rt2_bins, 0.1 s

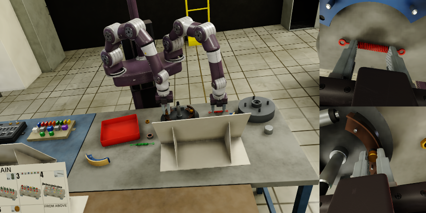R 338 35 958, 0 0 -100, -30 -95 0, 17. L 345 347 881, -25 7 -97, -30 -96 0, 53. Base. Camera 1500 -162 1773, -83 12 -55, 23 96 -15

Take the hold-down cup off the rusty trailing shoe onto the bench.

0 128 128 128 128 128 128 255 128 128 129 128 129 128 79 128 128 128
